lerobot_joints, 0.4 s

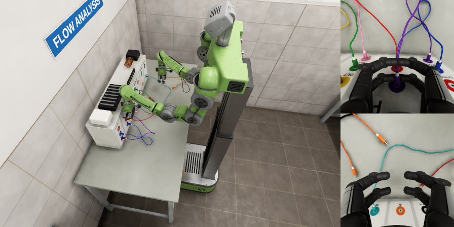R joints 28 -20 67 56 134 129 15, 424 -382 118, 0 1 -100, -2 100 1, 26, tips 18 -21 131, 18 21 131, -18 21 130, -18 -21 130. L joints -13 10 46 54 129 135 53, 566 90 171, 6 0 -100, -2 100 0, 0, tips 19 6 129, 18 -4 130, -18 -11 129, -18 11 128. Torso joints 847. Base. Camera 124 901 1284, 11 -62 -78, -98 -18 0
{"right_j1.pos": 28.2, "right_j2.pos": -20.4, "right_j3.pos": 67.0, "right_j4.pos": 56.0, "right_j5.pos": 134.0, "right_j6.pos": 129.0, "right_j7.pos": 14.5, "right_grip.pos": 21, "right_thumb_x.pos": 18.4, "right_thumb_y.pos": -21.2, "right_thumb_z.pos": 130.9, "right_index_x.pos": 18.4, "right_index_y.pos": 21.2, "right_index_z.pos": 130.6, "right_middle_x.pos": -18.4, "right_middle_y.pos": 21.0, "right_middle_z.pos": 130.5, "right_ring_x.pos": -18.4, "right_ring_y.pos": -21.2, "right_ring_z.pos": 130.4, "left_j1.pos": -12.9, "left_j2.pos": 9.5, "left_j3.pos": 46.1, "left_j4.pos": 53.9, "left_j5.pos": 128.6, "left_j6.pos": 135.1, "left_j7.pos": 53.0, "left_grip.pos": 0, "left_thumb_x.pos": 19.2, "left_thumb_y.pos": 5.7, "left_thumb_z.pos": 129.0, "left_index_x.pos": 18.4, "left_index_y.pos": -4.5, "left_index_z.pos": 130.3, "left_middle_x.pos": -18.4, "left_middle_y.pos": -10.8, "left_middle_z.pos": 128.5, "left_ring_x.pos": -18.4, "left_ring_y.pos": 11.0, "left_ring_z.pos": 128.1, "t1.pos": 847.5, "forward.pos": 0.0, "left.pos": 0.0, "turn_left.pos": 0.0}

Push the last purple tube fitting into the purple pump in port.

{"right_j1.pos": 28.4, "right_j2.pos": -20.8, "right_j3.pos": 67.2, "right_j4.pos": 56.3, "right_j5.pos": 134.0, "right_j6.pos": 129.0, "right_j7.pos": 14.4, "right_grip.pos": 21, "right_thumb_x.pos": 18.3, "right_thumb_y.pos": -21.1, "right_thumb_z.pos": 130.9, "right_index_x.pos": 18.4, "right_index_y.pos": 21.8, "right_index_z.pos": 131.0, "right_middle_x.pos": -18.4, "right_middle_y.pos": 21.1, "right_middle_z.pos": 131.2, "right_ring_x.pos": -18.4, "right_ring_y.pos": -21.0, "right_ring_z.pos": 130.3, "left_j1.pos": -13.1, "left_j2.pos": 6.9, "left_j3.pos": 48.6, "left_j4.pos": 55.1, "left_j5.pos": 127.0, "left_j6.pos": 137.5, "left_j7.pos": 51.5, "left_grip.pos": 0, "left_thumb_x.pos": 18.1, "left_thumb_y.pos": -18.4, "left_thumb_z.pos": 106.5, "left_index_x.pos": 18.4, "left_index_y.pos": 31.2, "left_index_z.pos": 90.4, "left_middle_x.pos": -18.4, "left_middle_y.pos": 23.9, "left_middle_z.pos": 95.5, "left_ring_x.pos": -18.4, "left_ring_y.pos": -24.4, "left_ring_z.pos": 96.0, "t1.pos": 847.6, "forward.pos": 0.8, "left.pos": 0.0, "turn_left.pos": 0.0}
